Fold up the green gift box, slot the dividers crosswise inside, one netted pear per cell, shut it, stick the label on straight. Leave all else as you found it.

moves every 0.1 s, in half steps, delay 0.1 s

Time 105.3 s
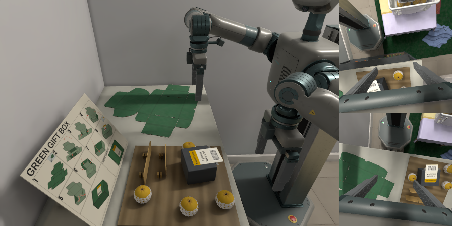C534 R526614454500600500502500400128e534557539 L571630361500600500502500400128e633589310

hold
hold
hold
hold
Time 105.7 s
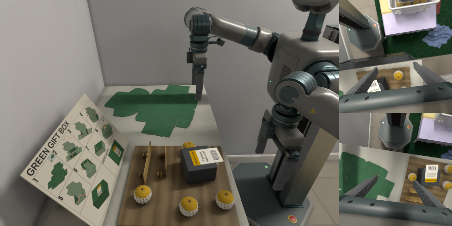C534 R526614455500600500502500400128e534556539 L571629361500600500502500400128e632589310

hold
L503498503
Re499500499 Le500498500
Re497498497 Le500498500
Re496496499 Le500498500
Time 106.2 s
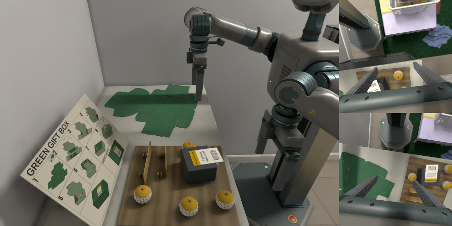C534 R526613455500600500502500400128e534556539 L571629361500600500502500400128e632589310

R503500503e496494499 Le500498500
Re496492499 Le500498500
Re494490500 Le501496501
Re493488499 Le501496501
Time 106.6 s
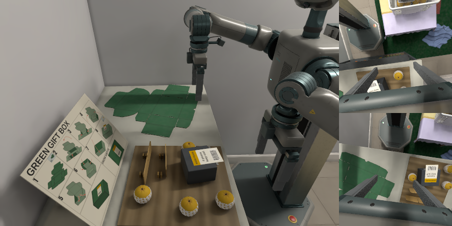C534 R526614455500600500502500400128e534555539 L571629361500600500502500400128e633589310

Re493488499 Le501496501
R501500501e493486499 L501500501e503496503
Re493484499 Le503496503
Re493482499 Le504494504
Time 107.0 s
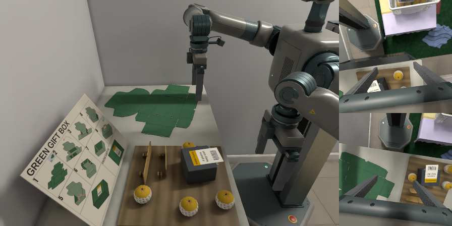C534 R526614455500600500502500400128e532552539 L571629361500600500502500400128e633588310

Re493482499 Le506492505
Re493482499 Le507490504
Re493482499 Le509490505
Re493480499 Le509490505
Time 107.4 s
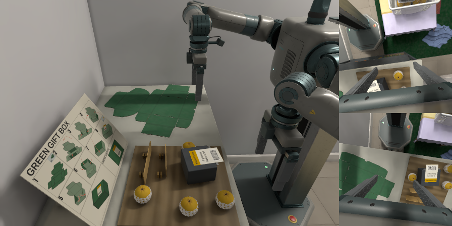C534 R526614455500600500502500400128e531549540 L571629361500600500502500400128e634587311

Re493480499 L503498503e510488507
Re494478497 Le512484508
Re494480497 Le512482508
Re494480497 Le512482508
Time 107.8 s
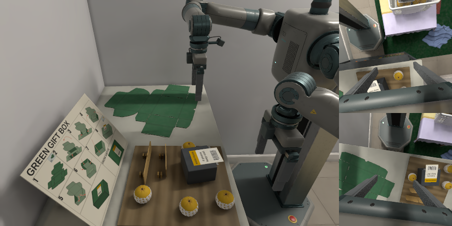C534 R526614455500600500502500400128e530545540 L571629361500600500501500400128e636585312

Re494480497 Le512480508
Re496480496 Le513478509
Re496478496 Le513476509
Re496478496 Le513474509
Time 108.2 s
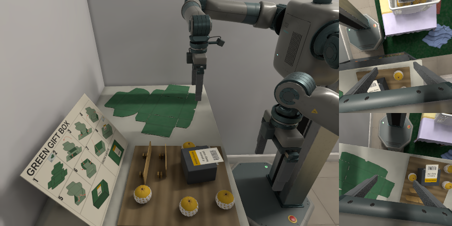C534 R526614455500600500502500400128e530542540 L571629361500600500502500400128e638582313

Re496478496 Le513474509
Re497480497 Le513472509
Re498480496 Le513472509
Re498480496 Le512472511
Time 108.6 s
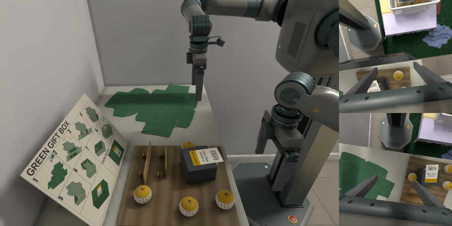C534 R526614455500600500502500400128e529539539 L571629361500600500502500400128e640579315

Re498478496 Le512472511
Re498478496 Le512472511
Re500478494 Le512472511
Re500480494 Le510470512
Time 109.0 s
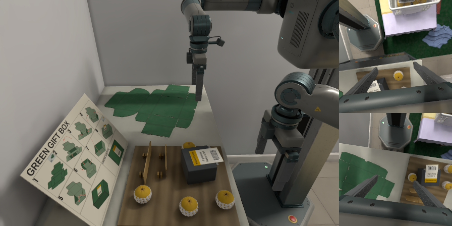C534 R526614455500600500502500400128e529534539 L571629361500600500502500400128e642573317

Re500480494 Le510470512
Re501482496 Le509474511
Re501484496 L503496503e507478510
Re501486496 Le505482510
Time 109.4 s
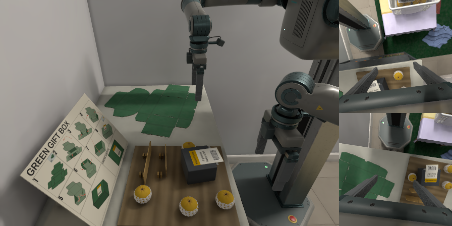C534 R526614455500600500502500400128e529531538 L571630361500600500502500400128e644569319

R503496503e501488496 Le503484508
Re501488496 Le503484508
hold
Re501492496 Le503488506
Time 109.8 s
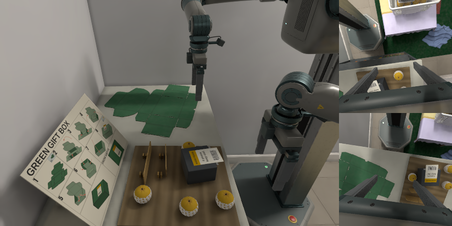C534 R526614455500600500502500400128e529529538 L571629361500600500502500400128e645566320

hold
hold
hold
hold
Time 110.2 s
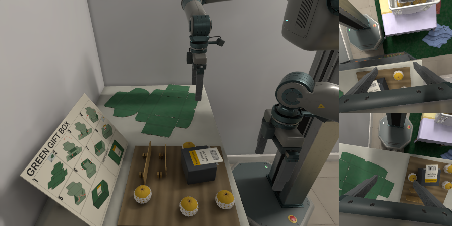C534 R526614455500600500502500400128e529528538 L571629362500600500502500400128e645565320

hold
R537494472475522477460 L478496524502502504460
R571490441453544454460 L454498547500502508460
R589474416434562433460 L435498568502504513460
R581452406428568425460 L425498578502504513460
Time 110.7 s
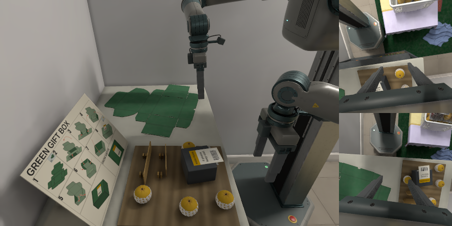C534 R535613447517597480483483403082e531537545 L566630367497600501501501400070e640570322

R561424407425570422460 L425498578503506514460
R540400409425572420460 L424500577503506514460
R514378420424572417460 L425500575503506514470
R489364433426570415487e569622567 L425500575503504514500
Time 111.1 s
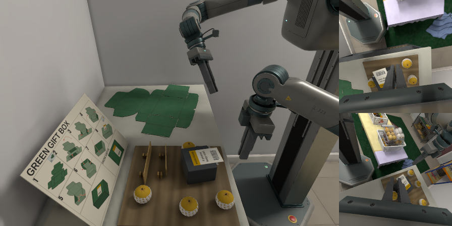C534 R542600433536567435438466430000e538557559 L553630379490599503497502400000e629581330

R458354454427568414500 L424500577503504514500e424538547
R434348474427568411500 L425498578503504514500e424528541
R407348501428566409500 L425498578503506514500
R386352523427564408500 L425500575503506514500
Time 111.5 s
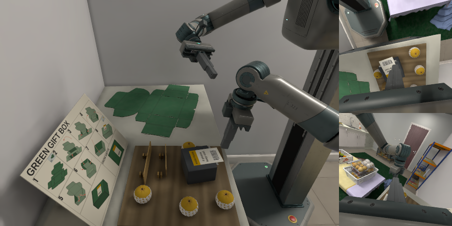C534 R534577426527520406406485470000e550574567 L541630390483598504495504400000e617587337

R365360549426562410500 L427500577503506514500
R350374574426562410500 L427500577503504514500
R338392601424560408500 L425498578503504514500
R331412624424558408500 L424498577503504514500
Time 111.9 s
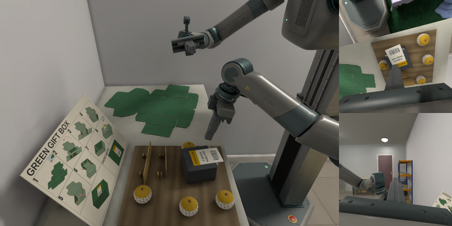C534 R512556435493476403404527500000e564592568 L529631402476597507492505400000e607593346

R326438647423558407500 L424498577503506514500
R324464667421556408500 L425498575502506515500
R330494684418556408500 L427498577502506515500
R338520696417554410500 L427500577502504515500
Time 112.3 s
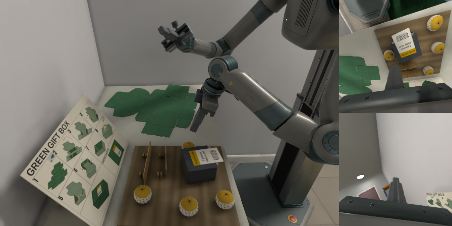C534 R484548459449455427430572504000e579606562 L517631414469595509488506401000e597597356

R353550707416554411500 L425498575503504514500
R368576711414554413500 L425500578503504514500
R387604711414554413500 L425498575503504514500
R409628707412554413500 L427498577503506514500
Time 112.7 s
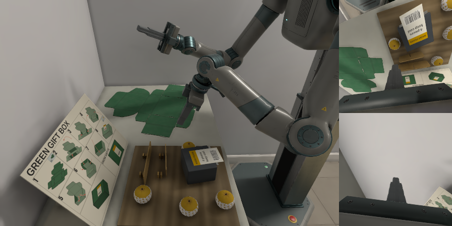C534 R462557491413464467469593480000e591615549 L504631426463592511486506401000e589599366

R433648699412554416500 L425498575503506514500
R457664689410556417500 L427498577503506514500
R482678673409558419500 L425498575503504514500
R505688657409558419500 L427498577503504514500
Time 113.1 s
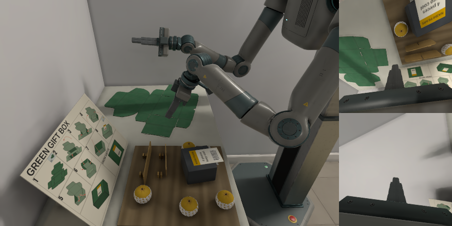C534 R452581522400500503498581441000e595618531 L492631438457589514482507402000e581600376

R532694633409560422500e481480412 L427498577503504514500
R553692614411560423500e468478449 L427498577502504515500
R574684590411564423500e459478476 L427498577502506515500
R589672571412564424500e451474482 L427498577502506515500
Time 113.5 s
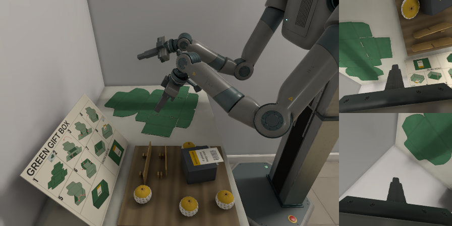C534 R458612541415547521501542409000e593615521 L480632450451585517479507402000e575600386

R604658547415566424500e444466473 L427498577503504514500
R614642524415566424500e443466485 L427498577503504514500
R622620498418568424500e437462486 L427498577503504514500
R618596484422566428500 L431498569503504514500
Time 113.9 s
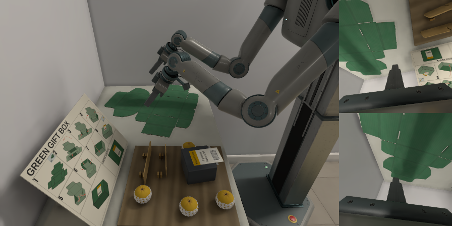C534 R474636547449585514475501403000e585611518 L468632462445581519476507403000e569598397

R588560481444548446500 L450496552
R552530485468528467500 L474496528502502507500
hold
R510500495
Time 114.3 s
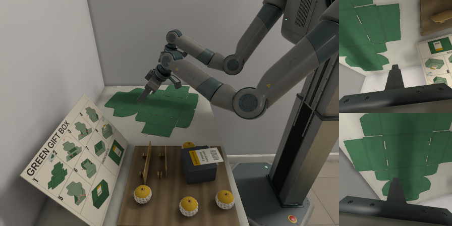C534 R485644545472596500453486413000e579607516 L461632469442579521475507403000e566596402

L503498500
hold
hold
R501498501
L503496500
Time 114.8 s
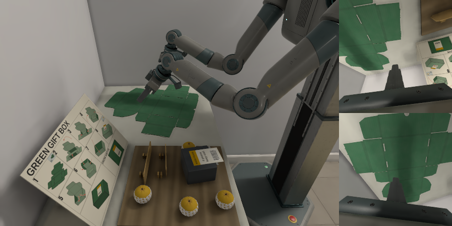C534 R485644545473596500453487413000e579607516 L461632469442578521475507404000e566597402

R503496503
hold
hold
hold
R486534506498490493500 L504526537501500499500
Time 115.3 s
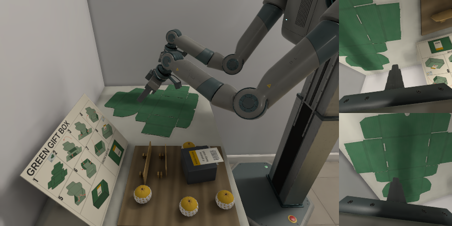C534 R485644545473596500453487413000e579607516 L462632469442578521475507404000e566597402

R469568513499478486500 L509554573504500498500
R456598522501470479500 L513580604507500498500
R452606526499468477500 L512588617507500498500
R454604526499470477500 L512588617507500498500
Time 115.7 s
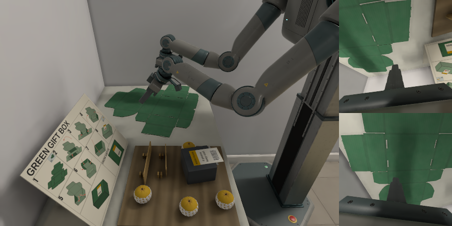C534 R479657547482598497464491407000e572604525 L462642482443579523475510404000e567599413

R463594520498474482500 L515588617507500498500
R476578511500482489500 L515588614507500498500
R490562505 L516588613508500500500
R500538500 L514586608508502500500
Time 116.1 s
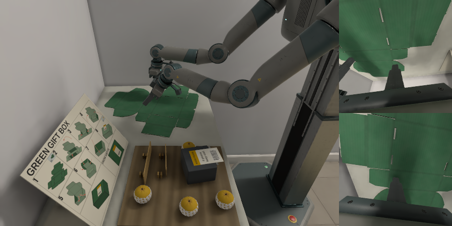C534 R474671550492600495474493404000e563597534 L464657501444578526475514404000e569599429

R501518501 L514582597
L510574569504500498500
L506564538503500500500
L503544514
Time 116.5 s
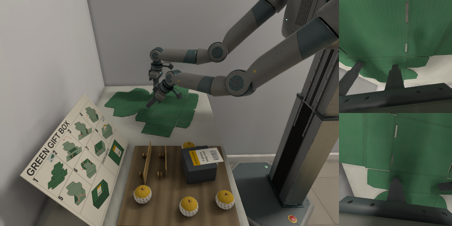C534 R474673550491599495475493404000e563597534 L466670514444578529475517405000e569596444

hold
R501504499
hold
hold
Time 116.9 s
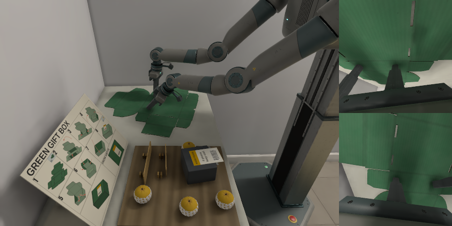C534 R474673550491599495475493404000e563597535 L466671514444577529474517405000e569595445

R501510499 L501512499
R503514497 L504514498
R517516488 L515514489
R534516477 L532514477e518530462
R558516461 L557514462
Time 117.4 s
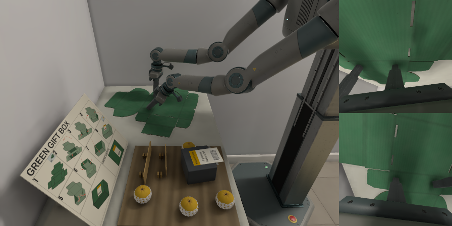C534 R474673550490599495475493404000e564598534 L466671514443576530474517405000e570597443

R584516444499502499500 L581516444498502496500
R602518431497502494500 L598518432
R609518426 L602518428
R595518432495502493500 L591518434
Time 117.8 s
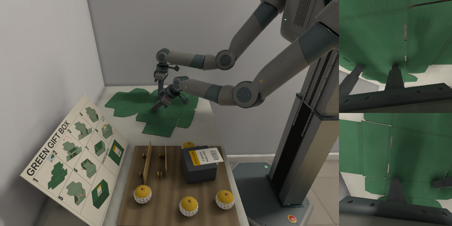C534 R485673543488599497474494404000e577607525 L476671507441575531472518406000e579608430

R578518444 L574518443495500490500
R555518461494502492500 L549518461
L533516473
hold
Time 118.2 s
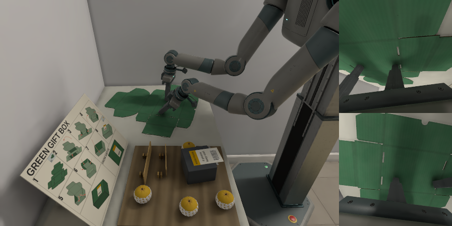C534 R493673537488599497474494404000e584611520 L484671502443576531472518406000e585612423

hold
L516516485
hold
R515504498498500493500 L500506476494498495500
